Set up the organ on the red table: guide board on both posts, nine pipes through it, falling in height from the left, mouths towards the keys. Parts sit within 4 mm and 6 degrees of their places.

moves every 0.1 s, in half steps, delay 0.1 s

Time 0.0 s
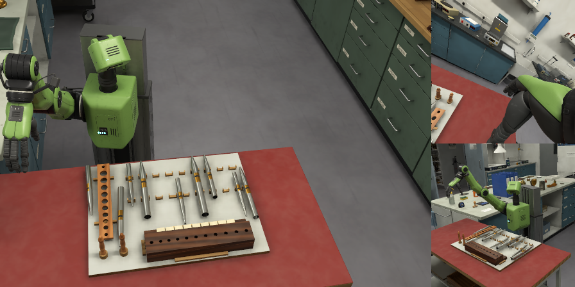C543 R393726477500600500497500400096t515488623i521606624m504606625r487607622e383735545

hold
B500500498
B499500492
B497500484
B495500475
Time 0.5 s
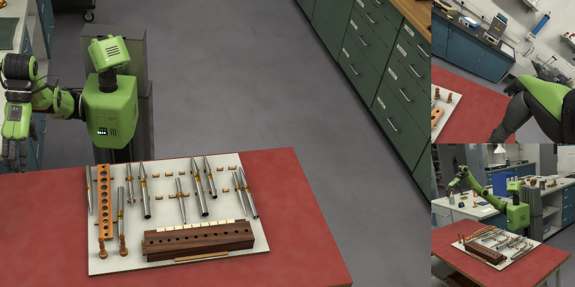C543 R391726477500600500496500400096t515488623i521606624m504606625r487607622e383735545

R497498503 B494500467
B493500460
B492500453
B490500447
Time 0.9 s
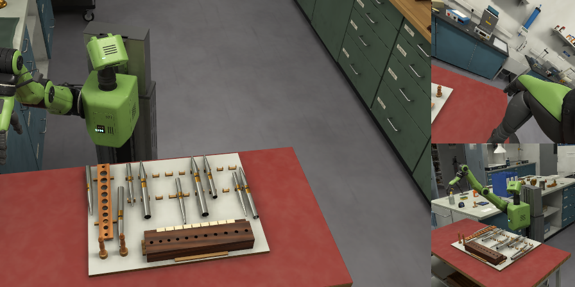C543 R376726483500600500486500401096t515488623i521606624m504606625r487607622e376734551

B489501440
R499500502 B488501435
B487501430
B486501426
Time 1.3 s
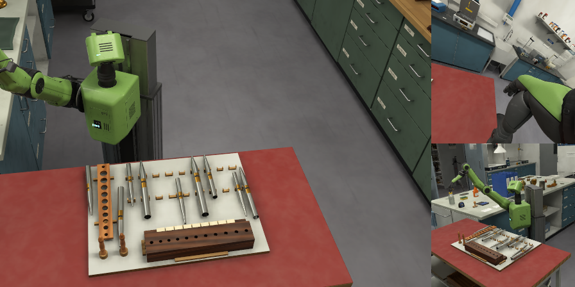C543 R352726498500600500468500405096t515488623i521606624m504606625r487607622e364735564

B486501422
R500498502 B486501419
B485501417
B485501415
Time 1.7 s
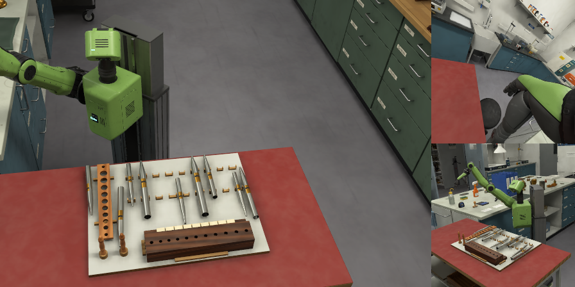C543 R325726523500600500447500415096t515488623i521606624m504606625r487607622e353735583

B484501415
B484501414
B485501416
B485501417
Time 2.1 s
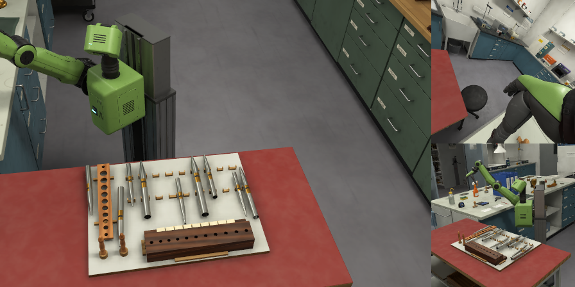C543 R304726557500600500427500431096t515488623i521606624m504606625r487607622e346735608

B485501419
B486501423
B487501427
B488501432
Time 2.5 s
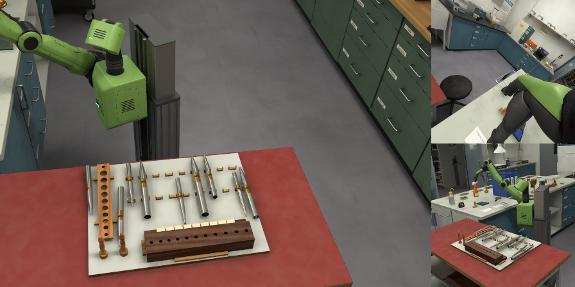C543 R293726587500600500415500448096t515488623i521606624m504606625r487607622e345735632

B489501437
B490501443
B491501451
B492501458
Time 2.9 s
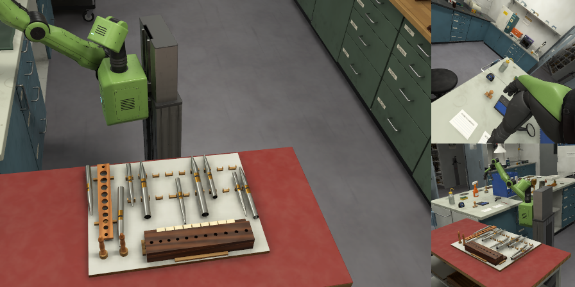C543 R289726619500600500406500467096t515488623i521606624m504606625r487607622e348735650

R501500496 B493501465
B494501471
B496501479
B498501488
